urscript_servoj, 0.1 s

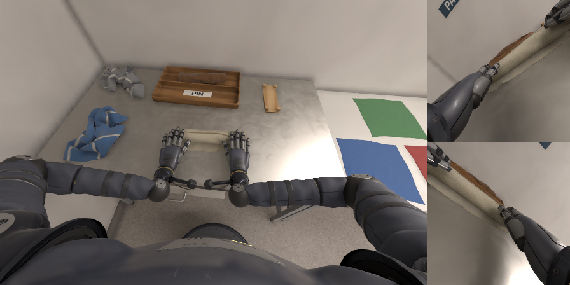R joints 43 27 -104 108 -31 -87 105, 456 -41 840, 52 1 -85, 85 2 52, 30, tips 56 104 74, 27 145 95, 4 154 101, -18 146 95, -39 121 87. L joints 43 50 -105 117 -37 -78 113, 447 185 839, 52 1 -85, -85 -3 -52, 32, tips 57 -103 74, 27 -145 95, 4 -156 99, -17 -144 98, -40 -123 85. Torso joints 768. Base. Head 6 57. Camera 119 7 1466, 54 5 -84, 10 -100 0
servoj([0.7574, 0.4673, -1.8073, 1.8927, -0.5374, -1.5265, 1.8248]) # right
rq_move(174) # right
set_thumb([0.056, 0.104, 0.074]) # right
set_index([0.027, 0.145, 0.095]) # right
set_middle([0.004, 0.154, 0.101]) # right
set_ring([-0.018, 0.146, 0.095]) # right
set_little([-0.039, 0.121, 0.087]) # right
servoj([0.7439, 0.8726, -1.8299, 2.0390, -0.6530, -1.3603, 1.9689]) # left
rq_move(171) # left
set_thumb([0.057, -0.103, 0.074]) # left
set_index([0.027, -0.145, 0.095]) # left
set_middle([0.004, -0.156, 0.099]) # left
set_ring([-0.017, -0.144, 0.098]) # left
set_little([-0.040, -0.123, 0.085]) # left
set_torso([0.768])
set_base([0.000, 0.000, 0.0000])
set_head([0.0984, 0.9997])

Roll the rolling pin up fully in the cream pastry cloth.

servoj([0.7370, 0.4713, -1.8131, 1.9152, -0.5502, -1.5473, 1.8190]) # right
rq_move(178) # right
set_thumb([0.055, 0.103, 0.075]) # right
set_index([0.027, 0.143, 0.097]) # right
set_middle([0.004, 0.153, 0.102]) # right
set_ring([-0.017, 0.143, 0.099]) # right
set_little([-0.040, 0.123, 0.084]) # right
servoj([0.7220, 0.8787, -1.8349, 2.0577, -0.6694, -1.3783, 1.9675]) # left
set_thumb([0.057, -0.104, 0.075]) # left
set_index([0.027, -0.144, 0.097]) # left
set_middle([0.004, -0.156, 0.097]) # left
set_ring([-0.018, -0.144, 0.098]) # left
set_base([0.000, 0.000, 0.0003])
set_head([0.0983, 0.9985])
